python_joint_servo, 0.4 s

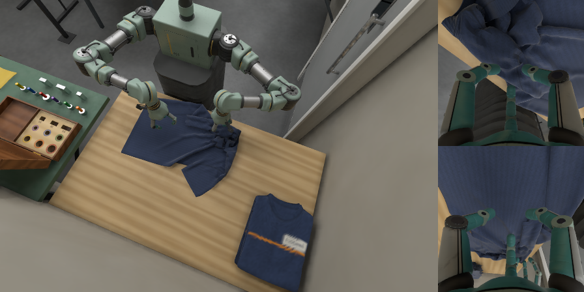R joints 100 13 -92 101 -109 97 78, 445 42 908, 1 14 -99, -94 34 4, 59, tips 0 -39 146, 32 18 145, -32 18 145. L joints 90 69 -82 135 -119 111 20, 344 288 878, 0 -8 -100, 99 -17 2, 44, tips 0 30 146, 26 -15 146, -26 -15 146. Torso joints 255. Base. Camera 774 414 1822, -32 -8 -94, -36 93 4
right.servo_j([1.753, 0.225, -1.602, 1.755, -1.911, 1.685, 1.361])
right.gripper.move(0.059)
right.move_thumb(0.000, -0.039, 0.146)
right.move_index(0.032, 0.018, 0.145)
right.move_middle(-0.032, 0.018, 0.145)
left.servo_j([1.579, 1.201, -1.440, 2.347, -2.072, 1.938, 0.356])
left.gripper.move(0.044)
left.move_thumb(0.000, 0.030, 0.146)
left.move_index(0.026, -0.015, 0.146)
left.move_middle(-0.026, -0.015, 0.146)
torso.move(0.255)
base.move(0.000, 0.000, 0.000)

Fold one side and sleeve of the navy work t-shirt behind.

right.servo_j([1.767, 0.285, -1.669, 1.596, -1.899, 1.722, 1.241])
right.gripper.move(0.062)
right.move_thumb(0.000, -0.040, 0.147)
right.move_index(0.034, 0.020, 0.147)
right.move_middle(-0.033, 0.019, 0.146)
left.servo_j([1.645, 1.186, -1.497, 2.199, -2.103, 1.994, 0.194])
left.gripper.move(0.042)
left.move_thumb(0.000, 0.028, 0.146)
left.move_index(0.023, -0.013, 0.146)
left.move_middle(-0.024, -0.014, 0.146)
torso.move(0.256)
